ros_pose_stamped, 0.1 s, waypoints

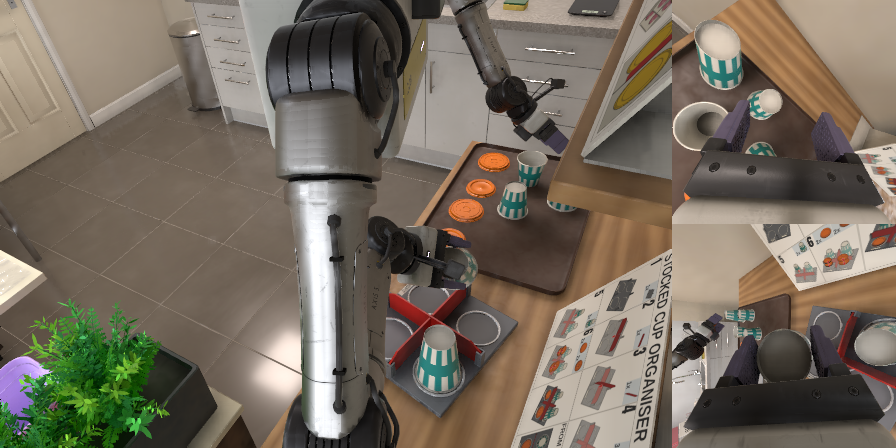R 164 -60 264, 70 43 -56, -3 -77 -64, 61. L 360 469 191, 74 -6 -67, 22 -92 32, 77. Base. Camera 190 -671 896, -27 71 -65, 96 26 -11
right_pose: {position: {x: 0.1641, y: -0.0595, z: 0.2643}, orientation: {x: -0.872, y: 0.143, z: -0.354, w: 0.308}}
right_gripper: {position: 0.0607}
left_pose: {position: {x: 0.3604, y: 0.4688, z: 0.1911}, orientation: {x: 0.899, y: 0.171, z: 0.390, w: 0.105}}
left_gripper: {position: 0.0770}
base: {forward: 0.0000, left: 0.0000, turn_left: 0.000}

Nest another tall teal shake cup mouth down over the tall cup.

right_pose: {position: {x: 0.1613, y: -0.0735, z: 0.2651}, orientation: {x: -0.894, y: 0.109, z: -0.365, w: 0.235}}
right_gripper: {position: 0.0604}
left_pose: {position: {x: 0.3922, y: 0.5140, z: 0.1811}, orientation: {x: 0.902, y: 0.158, z: 0.401, w: 0.032}}
base: {forward: -0.0002, left: -0.0002, turn_left: 0.001}
